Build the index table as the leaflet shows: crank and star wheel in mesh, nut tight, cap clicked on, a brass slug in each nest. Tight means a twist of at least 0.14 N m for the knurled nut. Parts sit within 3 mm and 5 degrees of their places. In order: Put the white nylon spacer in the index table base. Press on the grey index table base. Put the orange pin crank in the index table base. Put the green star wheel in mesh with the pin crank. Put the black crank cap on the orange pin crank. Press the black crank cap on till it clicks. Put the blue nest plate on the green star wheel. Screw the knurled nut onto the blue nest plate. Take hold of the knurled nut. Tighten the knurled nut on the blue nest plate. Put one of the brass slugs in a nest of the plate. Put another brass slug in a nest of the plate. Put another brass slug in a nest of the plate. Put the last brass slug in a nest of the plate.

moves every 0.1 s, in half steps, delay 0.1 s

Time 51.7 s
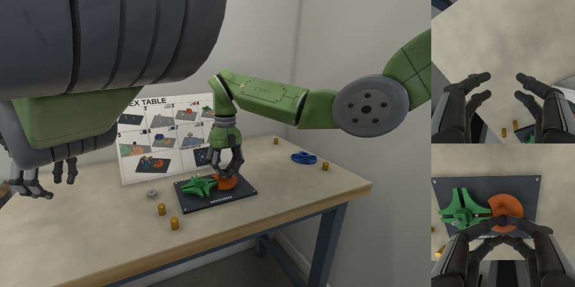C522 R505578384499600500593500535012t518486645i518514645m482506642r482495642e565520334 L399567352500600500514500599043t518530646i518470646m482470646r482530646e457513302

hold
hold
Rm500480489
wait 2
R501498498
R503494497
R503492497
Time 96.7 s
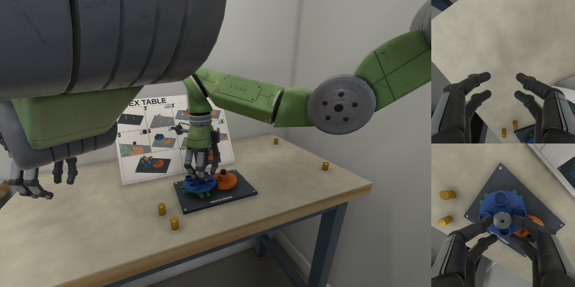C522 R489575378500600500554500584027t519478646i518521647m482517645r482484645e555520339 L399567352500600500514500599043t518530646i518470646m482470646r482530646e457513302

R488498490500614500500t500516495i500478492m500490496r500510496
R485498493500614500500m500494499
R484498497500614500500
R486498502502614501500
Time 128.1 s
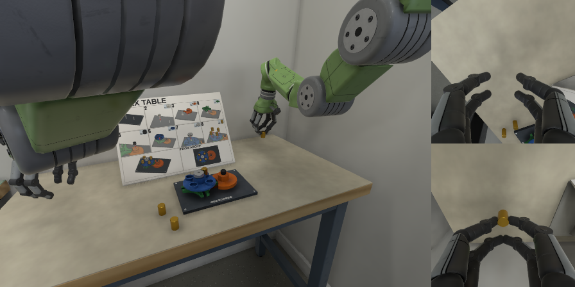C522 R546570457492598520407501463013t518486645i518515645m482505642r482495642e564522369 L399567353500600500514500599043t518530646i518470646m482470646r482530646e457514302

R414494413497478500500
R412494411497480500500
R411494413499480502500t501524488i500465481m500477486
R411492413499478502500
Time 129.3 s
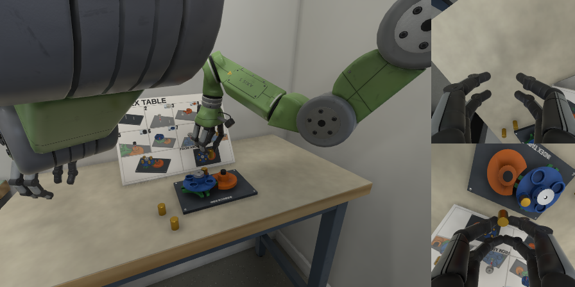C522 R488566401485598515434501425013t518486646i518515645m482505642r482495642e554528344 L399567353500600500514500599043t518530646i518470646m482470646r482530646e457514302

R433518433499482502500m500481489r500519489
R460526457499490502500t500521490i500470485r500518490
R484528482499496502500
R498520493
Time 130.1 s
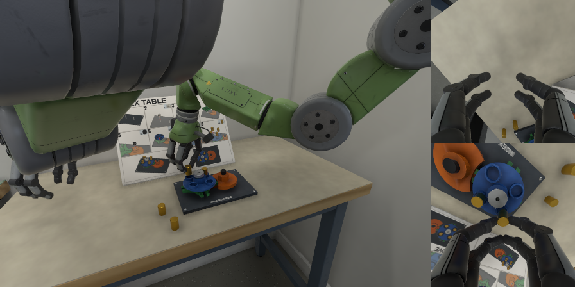C522 R473572386483598512443500418014t518486646i518515646m482505642r482495642e550528341 L399567353500600500514500599043t518530646i518470646m482470646r482530646e457514302

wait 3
R503498500
R504498501
hold
R504500501
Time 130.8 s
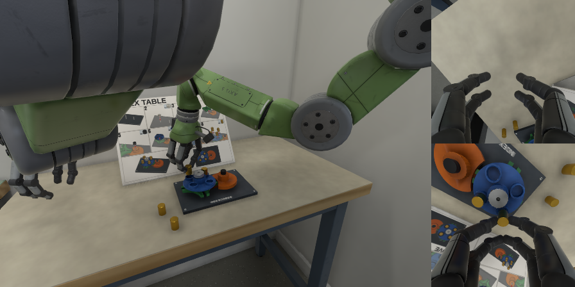C522 R474572387483598512443500418014t518486646i518515646m482505642r482495642e550528342 L399567352500600500514500599043t518530646i518470646m482470646r482530646e457514302

hold
hold
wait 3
R501504498
R500512500499500502500
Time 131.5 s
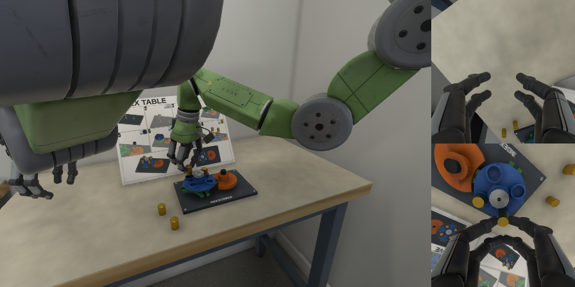C522 R474572387483598512443500418014t518486646i518515646m482505642r482495642e550528342 L399567352500600500514500599043t518530646i518470646m482470646r482530646e457514302

R500516500
R503514500
R503512500
R503510500
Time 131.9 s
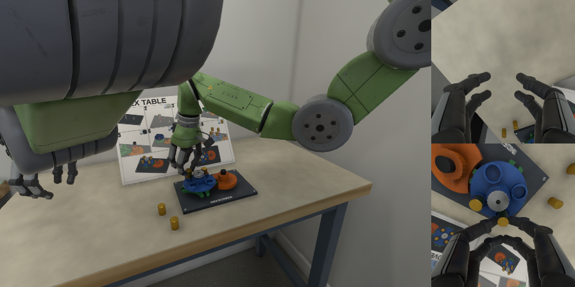C522 R474576387482598512443500418014t518486646i518515646m482505642r482495642e551528341 L399567353500600500514500599043t518530646i518470646m482470646r482530646e457514302

hold
hold
hold
Rt500517492i500475488m500484492r500515492
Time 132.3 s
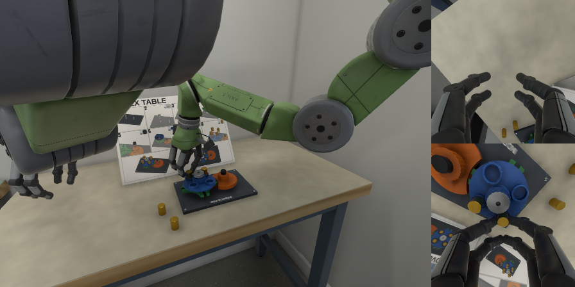C522 R474577387482598512443499418014t518486646i518515646m482505642r482495642e551529341 L399567352500600500514500599043t518530646i518470646m482470646r482530646e457514302

Rt500507497i500489496m500493497r500507497
Rt500499500i500500501m500501500r500500501
Rt500499500i500501500r500499500
Rt500499500i500502500m500501500r500499500
Rt500499499i500502499m500501499r500498499
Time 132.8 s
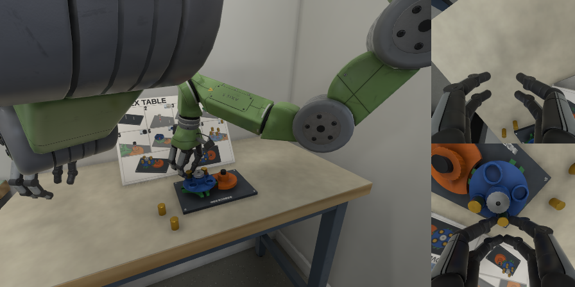C522 R474577387482598512443499418017t518483646i518517647m482507643r482493643e551529341 L399567352500600500514500599043t518530646i518470646m482470646r482530646e457514302

Rt500496500i500504500m500505500r500495500
Rt500489500i500510500m500515502r500485502
Rm500517503r500483503
Rm500515503r500486503
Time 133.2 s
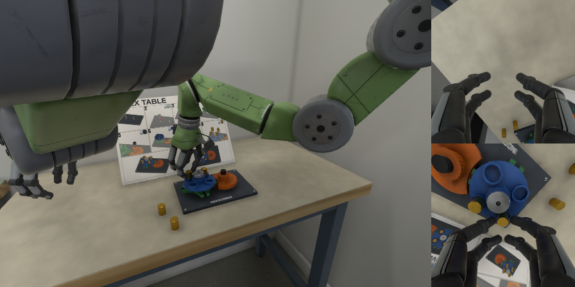C522 R474577387482598512443499418026t518479646i518521646m482512643r482488643e551529341 L399567353500600500514500599043t518530646i518470646m482470646r482530646e457514302

Rm500509502r500491502
hold
hold
Rm500501500
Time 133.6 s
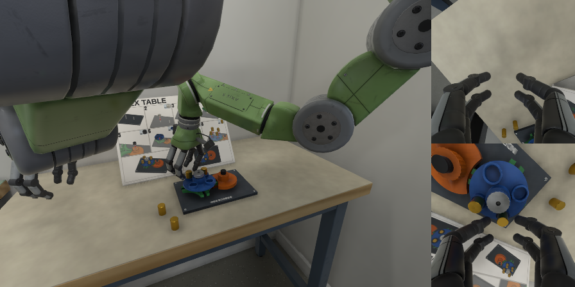C522 R474577387482598512443499418040t518472646i518528646m482527646r482473646e551529341 L399567352500600500514500599043t518530646i518470646m482470646r482530646e457514302

Rm500501500
R501488498
R501476498
R493468484498488496500
R480464464496472492500
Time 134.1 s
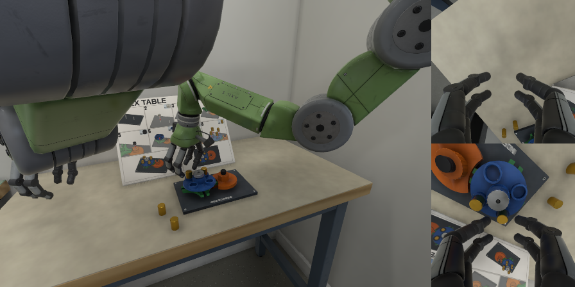C522 R473574387482598512443499418040t518472646i518528646m482528646r482473646e550528341 L399567353500600500514500599043t518530646i518470646m482470646r482530646e457514302

R467476442496456489500
R458494428496444486500
R453506421495438483500
R452510420495436483500
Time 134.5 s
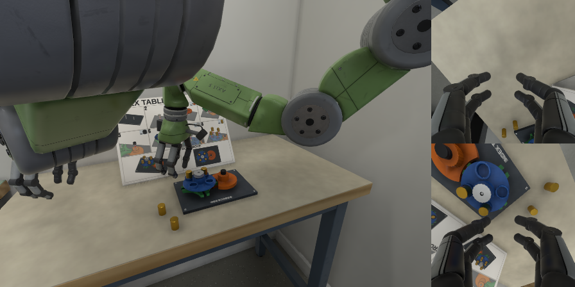C522 R467570375488599505471501404040t518472646i518528646m482528646r482473646e543525342 L399567353500600500514500599043t518530646i518470646m482470646r482530646e457514302

R458520428498444486500
R466530440499454489500
R480534461499472494500
R494528482498488499500
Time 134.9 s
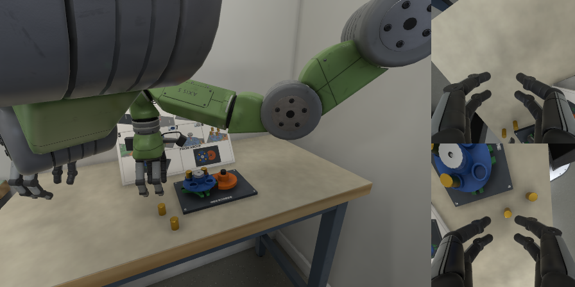C522 R457575360499600500513500401040t518472646i518528646m482528646r482473646e533521340 L399567352500600500514500599043t518530646i518470646m482470646r482530646e457514302

R503518497500496500500
hold
R503500500
hold
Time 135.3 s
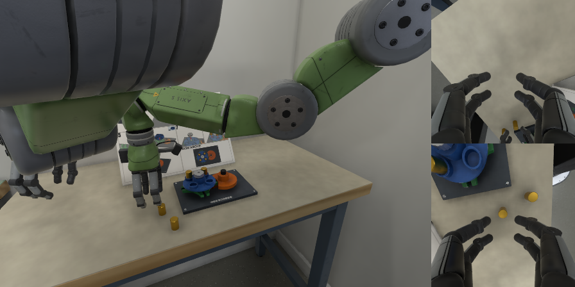C522 R456579357500600500519500402040t518472646i518528646m482528646r482473646e531521339 L399567353500600500514500599043t518530646i518470646m482470646r482530646e457514302

hold
hold
hold
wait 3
R504518501t500505500i500495500m500495500r500505500
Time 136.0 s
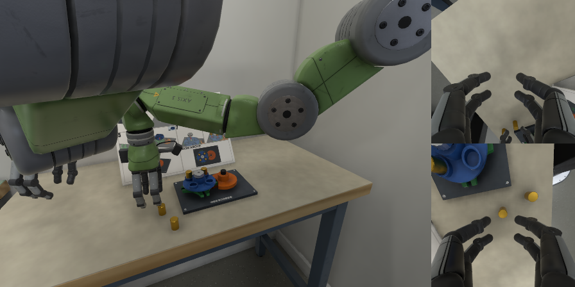C522 R456579357500600500519500402040t518472646i518528646m482528646r482473646e531521339 L399567352500600500514500599043t518530646i518470646m482470646r482530646e457514302

R507536501499502502500t500510500i500490500m500489500r500511500
R506538499t500511500i500489500m500488500r500512500
R503534500m500493500r500507500
R503522500t500508498i500487496m500487496r500513496
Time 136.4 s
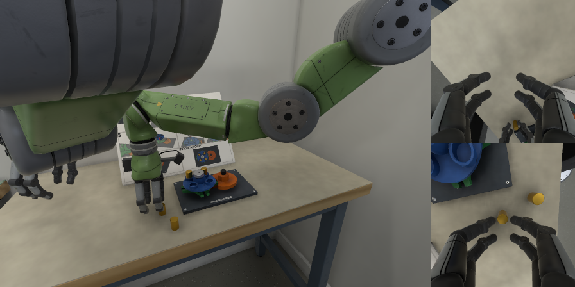C522 R456586358500600500518500402021t518482646i518519646m482518647r482482647e532522339 L399567352500600500514500599043t518530646i518470646m482470646r482530646e457514302

Rt500501500i500499500m500498500r500502500
R503500500t500504499i500493498m500493498r500506498
Rt500517493i500476489m500479490r500521490
Rt500529484i500460475m500463476r500537476
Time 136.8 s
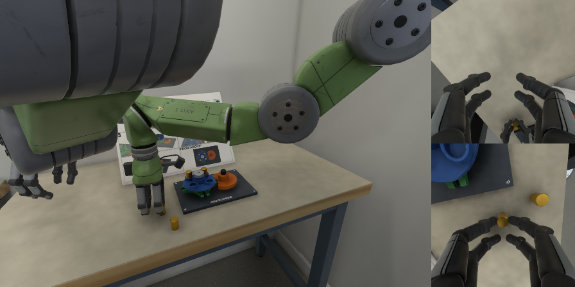C522 R457588358499600500518500402016t518484646i518516646m482511645r482489645e532522339 L399567352500600500514500599043t518530646i518470646m482470646r482530646e457514302

Rt500532481i500457471m500465474r500535474
Rt500530483i500459474m500469478r500531478
Rt500528485i500462476m500471481r500529481
Rt500526487i500464479m500474483r500526483
Rt500525487i500465480m500475484r500525484
R503494500t500524488i500466481m500476485r500524485
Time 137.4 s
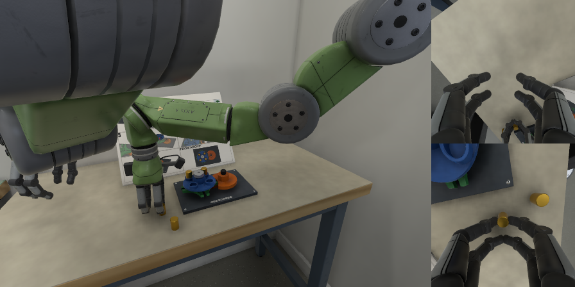C522 R457588358499600500518500402013t518486645i518515645m482505642r482495642e532523339 L399567352500600500514500599043t518530646i518470646m482470646r482530646e457514302

R503484500m500476486r500524486
R504470501500496500500t501523489i500467482m500477486r500523486
R518450507500486500500i500468483m500478487r500523487
R536436516500470500500
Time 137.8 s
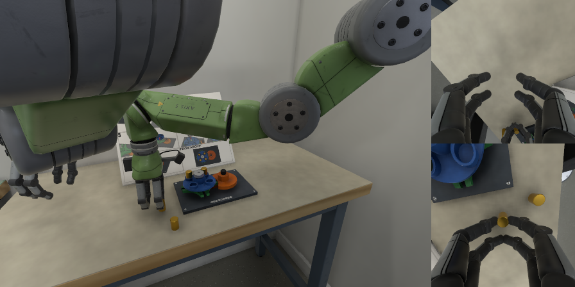C522 R457584358499600500521500402013t518485646i518515645m482505643r482495643e532522339 L399567352500600500514500599043t518530646i518470646m482470646r482530646e457514302

R559444529501450498500t500521490i500469484m500479488r500521488
R575458537501434498500i500470485m500480489r500520489
R578472537500432500500t499519491i500472486m500481490r500519490
R569482532500440497500m500482490r500518490
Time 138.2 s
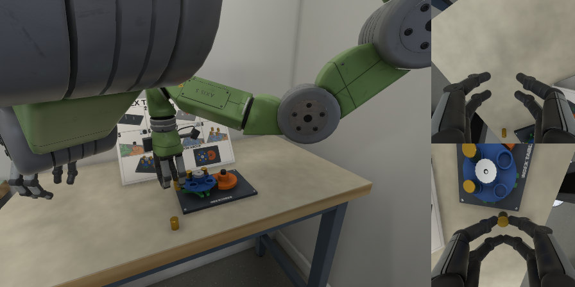C522 R470573365498600500557501418013t519486646i518515646m482505643r482495643e541523339 L399567352500600500514500599043t518530646i518470646m482470646r482530646e457514302

R548496523500458497500t500518492i500473487m500483491r500517491
R527506514501476498500i500474488r500516491
R513508506501488498500t500517492m500484491
Ri500475489m500484492
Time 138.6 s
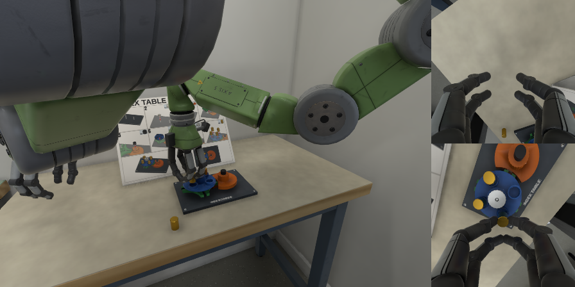C522 R479572369499600500577501436014t519485646i518515646m482505643r482495643e549524339 L399567353500600500514500599043t518530646i518470646m482470646r482530646e457514302

Rt500517493i500476489m500485492r500515492
hold
hold
Rt500516493i500477490m500486493r500513493
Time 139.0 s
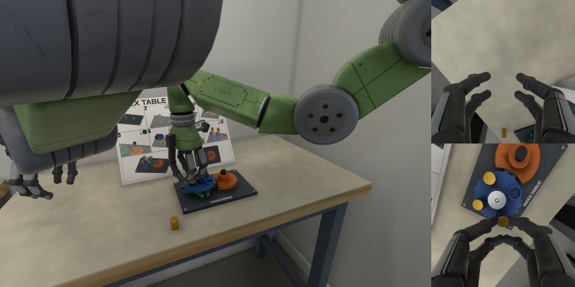C522 R479573369500600500577500437014t519485646i518515646m482506643r482495643e549524339 L399567352500600500514500599043t518530646i518470646m482470646r482530646e457514302

Rt500514494i500479491m500488494r500512494
Rt500513494i501480492m500489495r500510495
Ri501481492m500490495
Rt500512495m500491496r500509496
Ri501482493
R500506500i501483493m500492496r500508496
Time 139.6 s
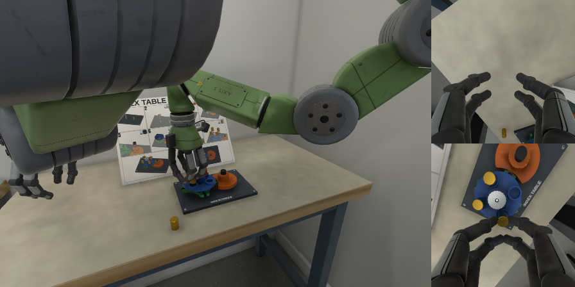C522 R479573369500600500577500437014t519485646i518515646m482506643r482495643e549524339 L399567352500600500514500599043t518530646i518470646m482470646r482530646e457514302

R500514500i501483493
R500516500t500511495i501483493
R501514498500500500500i501483493
R503512500i501483493
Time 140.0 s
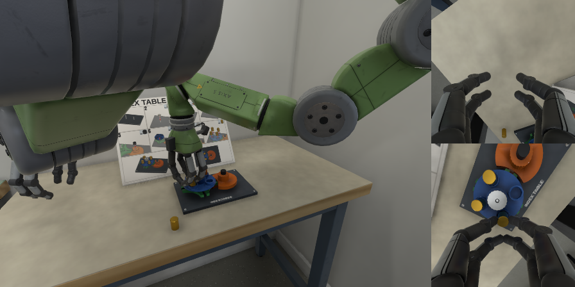C522 R478575369500600500577500437014t519485646i518515646m482506643r482494643e549524339 L399567352500600500514500599043t518530646i518470646m482470646r482530646e457514302

R503510500i501483493
Rt500513495i501481492m500490495r500509495
Ri501481492r500510495
Ri501481492
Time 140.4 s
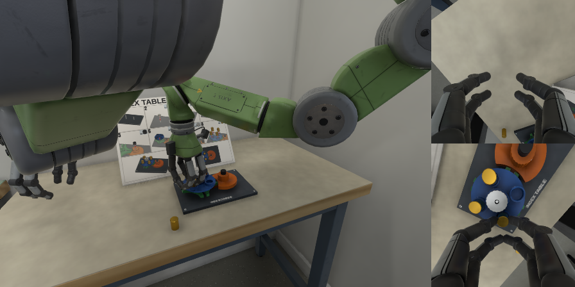C522 R478578369500600499577500437014t519485646i518515646m482506643r482494643e549525339 L399567352500600500514500599043t518530646i518470646m482470646r482530646e457514302

Ri501481492
Rt500510496i501486494m500493496r500507496
Rt500503499i500495499m500497499r500503499
Rt500499500i500501500m500501500r500499500
Rt500499500i500501500m500501500r500499500
Rt500498500i500502500m500502500r500498500
Rt500498500i500502500m500502500r500498500
Rt500494500i500506500m500508501r500492501
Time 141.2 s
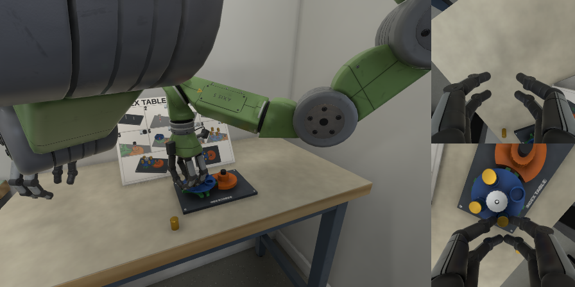C522 R478578369500600500577500437019t519482647i518518647m482508644r482492644e549525339 L399567352500600500514500599043t518530646i518470646m482470646r482530646e457514302

Rt500489500i500511500m500516502r500484502
Rt500492500i500509500m500517502r500483502
Rt500495500m500513502r500487502
hold
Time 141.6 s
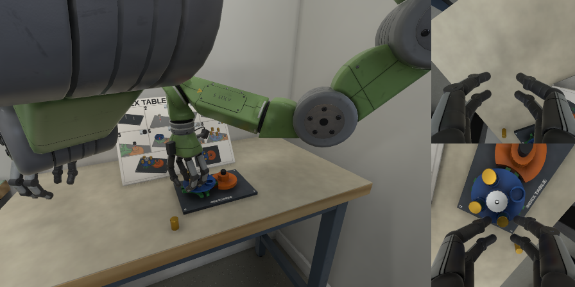C522 R478578369500600500577500437038t519473647i518527647m482523646r482477646e549525339 L399567352500600500514500599043t518530646i518470646m482470646r482530646e457514302

hold
Rr500498500
Rm500501500
Rr500499500
R503486500
R502474494500498500500
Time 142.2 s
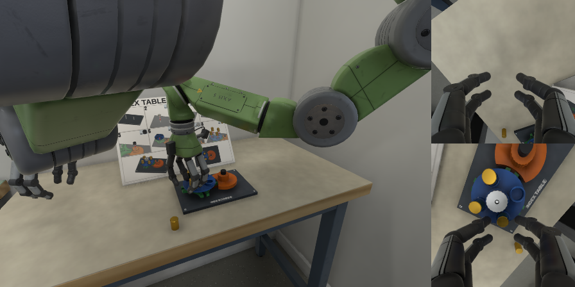C522 R478577369500600500577500437040t519472647i518528647m482527646r482472646e549525339 L399567352500600500514500599043t518530646i518470646m482470646r482530646e457514302

R497470472500482500500
R491478447500464500500
R483500422502446501500
R480522407500436500500
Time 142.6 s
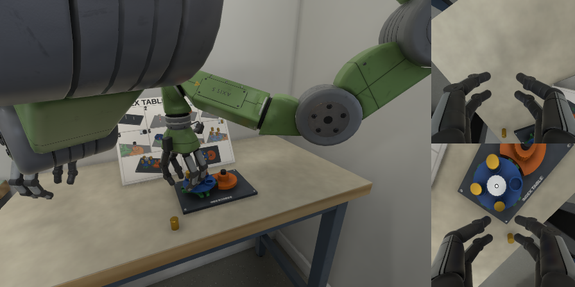C522 R477572361500600500588500452040t519472647i518528647m482528646r482472646e549524338 L399567353500600500514500599043t518530646i518470646m482470646r482530646e457514302

R482528411500438500500
R485524423499446502500
R490518446499462502500
R495510468499478502500
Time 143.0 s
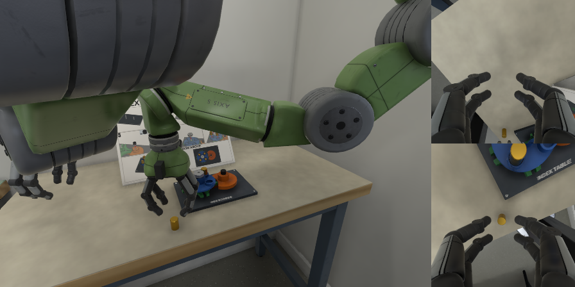C522 R473578343500600500600500494040t519472647i518528647m482528647r482472646e549524333 L399567352500600500514500599043t518530646i518470646m482470646r482530646e457514302

R500504484499490502500
hold
hold
hold
hold
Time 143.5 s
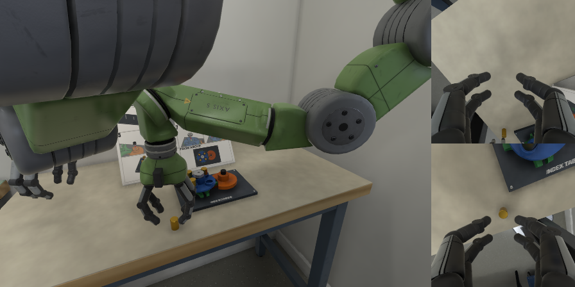C522 R472579341500600500600500501040t519472647i518528647m482528646r482472646e549525332 L399567352500600500514500599043t518530646i518470646m482470646r482530646e457514302

hold
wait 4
R503516500t500506500i500494500m500495500r500505500
R504534501t500512500i500489500m500489500r500511500
R504540501t500512500i500488500m500488500r500511500
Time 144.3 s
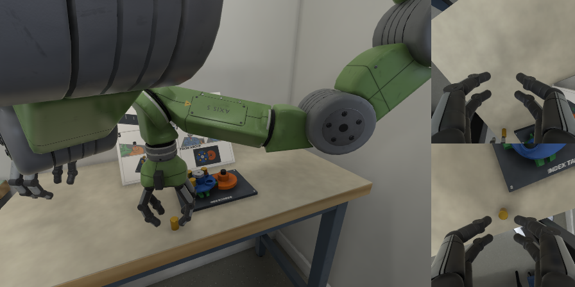C522 R472582341500600500600500500035t519475647i518526647m482526647r482474646e549525332 L399567352500600500514500599043t518530646i518470646m482470646r482530646e457514302

R503534500500500500500t500506500i500495500m500490500r500510500
R503520500t500504500i500494500m500495500r500505500
R503508500t500506497i500491497m500493497r500507497
Rt500519491i500474487m500477488r500523488
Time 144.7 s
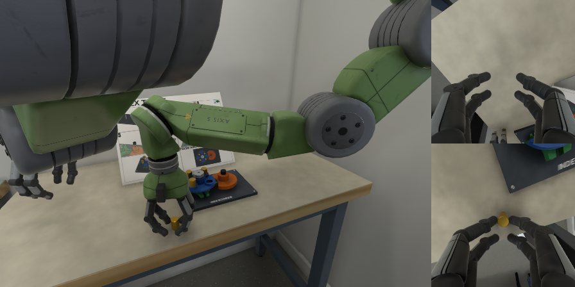C522 R472588341500600500600500501017t519484647i518517647m482515647r482485646e549526332 L399567352500600500514500599043t518530646i518470646m482470646r482530646e457514302

Rt500528484i500461476m500465477r500535478
Rt500526486i500463478m500472483r500527483
Rt500525487i500464479m500477486r500523486
Ri500465480m500477487r500522488
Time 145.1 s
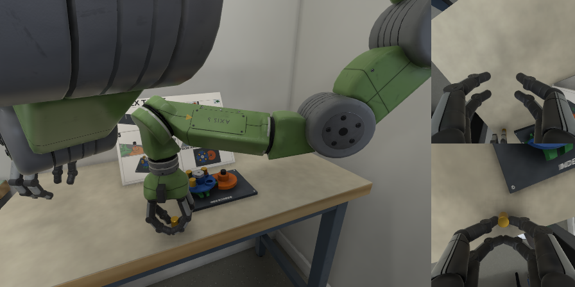C522 R472588341500600500600500501013t519487646i518516646m482505642r482495642e549527332 L399567352500600500514500599043t518530646i518470646m482470646r482530646e457514302

Rt500524488m500478487
Rt500523489i500466482m500479488r500521489
Rt500522489i500467482m500480488r500520488
R503496500t500521490i500468483m500481489r500519489
R503482500500498500500t500520490i500470484m500482490r500517490
R506466505500494500500t500519491i500471485m500483491r500516491
R521452528500480500500m500484491
R541444551500462500500i500472486
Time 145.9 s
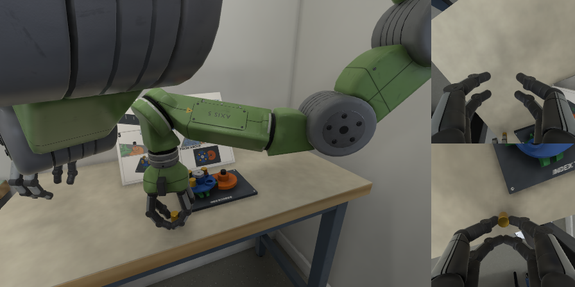C522 R473583342500600500600500505013t519486646i518516646m482505642r482495642e549526332 L399567352500600500514500599043t518530646i518470646m482470646r482530646e457514302

R556442571500446500500m500484492r500515492
R565442586501436498500
R568442591501432498500t500518492i500473487m500485492
R566448587501434498500
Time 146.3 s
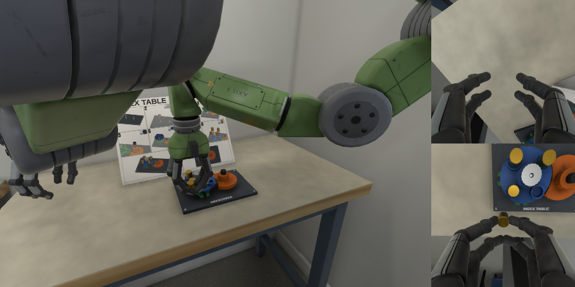C522 R485571358499600500590501545014t519486646i518516646m482505643r482495642e556523334 L399567353500600500514500599043t518530646i518470646m482470646r482530646e457514302

R559480576501440498500r500514493
R548516562503452497500t499517492m500486492r500513493
R530534537503472497500i500475488m500486493
R510532513501490498500t500517493m500487494r500512494
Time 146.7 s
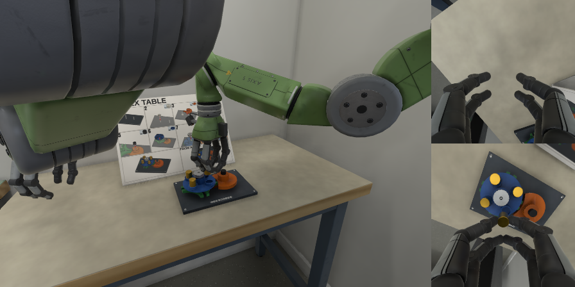C522 R496569373500600500565500576014t518486646i518516646m482505642r482495642e562519335 L399567352500600500514500599043t518530646i518470646m482470646r482530646e457514302

R503520503
hold
R503498497502500501500t500516493i500476490m500488494r500511495
R503498497t500515494i500478491m500490495r500509496
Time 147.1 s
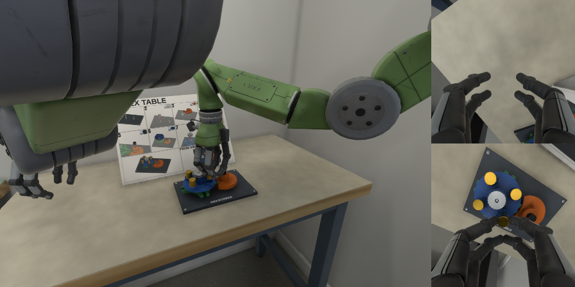C522 R496573374500600500564500577014t519486646i518516646m482505643r482494642e562521335 L399567353500600500514500599043t518530646i518470646m482470646r482530646e457514302

Rt500513495i500480492m500492496r500508497
Rt500512495i500482492m500493497r500506497
Rt500511495i500483493m500495497r500505497
Rt500510496i500486494m500497498r500503498
Rt500509496i500487495m500498499r500502499
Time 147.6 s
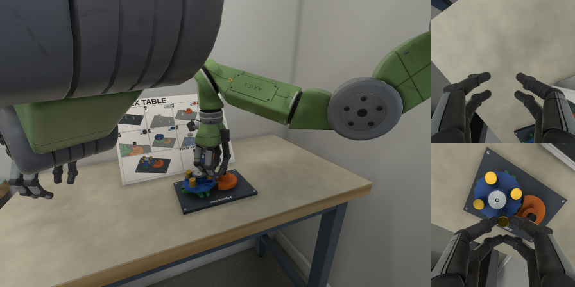C522 R496573374500600500564500577015t519486647i518516646m482506643r482493643e562521335 L399567353500600500514500599043t518530646i518470646m482470646r482530646e457514302

Ri500486495m500497499r500503499
R503500500t500511495i500483493m500494498r500505498
R503506500499500502500t500512495i500482493m500493497r500506497
R501514498496500502500i500481492m500493496r500507497
R501516498
R501514498i500482492m500494497
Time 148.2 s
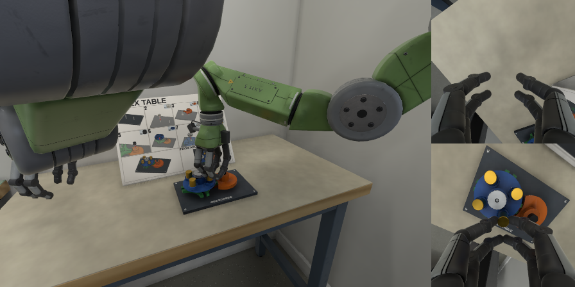C522 R496574374500600499564501577014t519486646i518516646m482506643r482493643e562521335 L399567352500600500514500599043t518530646i518470646m482470646r482530646e457514302

R501512498502500501500
R503510500t500513495i500481492m500493497r500507497
Rm500492497
Rr500508497
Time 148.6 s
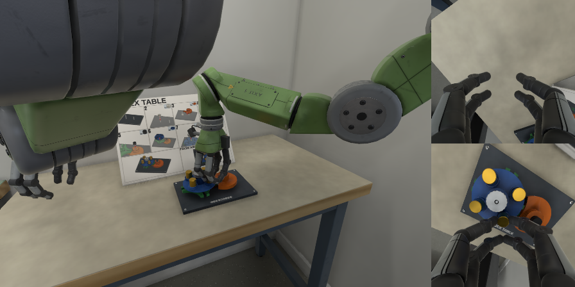C522 R496577374499600499564501577014t519486646i518516646m482506643r482494643e563522335 L399567353500600500514500599043t518530646i518470646m482470646r482530646e457514302

Rr500507497
R501500498t500512495i500482493m500494497r500506497
Rt500509497i500487495m500496498r500504498
Rt500503499i500495499m500498499r500502499
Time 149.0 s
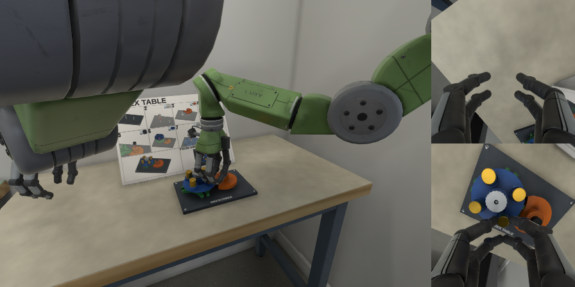C522 R496578374499600499564501577014t519486647i518516646m482506643r482494643e563522335 L399567353500600500514500599043t518530646i518470646m482470646r482530646e457514302

Rt500499500i500501500m500501500r500499500
Rt500499500i500501500m500501500r500499500
Rt500498500i500502500m500502500r500498500
Rt500498500i500502500m500502500r500498500
Rt500494500i500505500m500508501r500493501
Rt500490499i500510499m500516502r500485502
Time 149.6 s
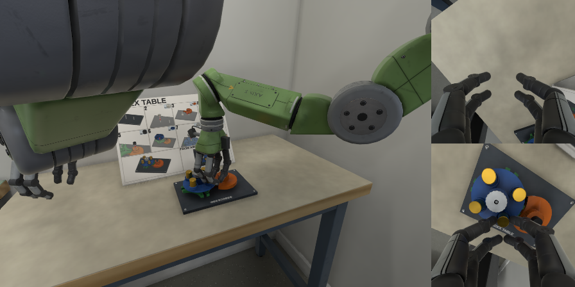C522 R496578374499600499564501577021t519482647i518519647m482508643r482491643e563522335 L399567353500600500514500599043t518530646i518470646m482470646r482530646e457514302

Rt500486500i500515500m500522503r500479503
Rt500484500i500517500m500523502r500477502
Ri500512500m500517501
Ri500506500
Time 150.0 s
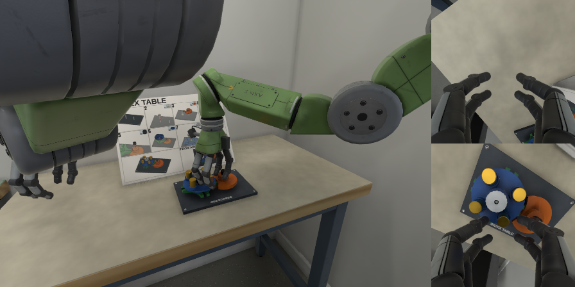C522 R496578374499600499564501577053t519466647i518534647m482531646r482469646e563522335 L399567352500600500514500599043t518530646i518470646m482470646r482530646e457514302

Rr500496500
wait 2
Rr500499500
R503496500
R503484500501500498500
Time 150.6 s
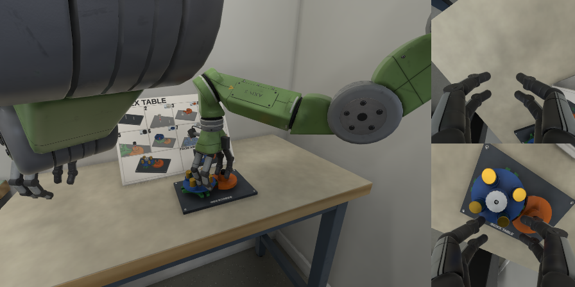C522 R496578374499600499564501577060t519462647i518538647m482537646r482463646e563522335 L399567353500600500514500599043t518530646i518470646m482470646r482530646e457514302

R497470497
R474456484501502498500
R447450470
R420456456500504500500
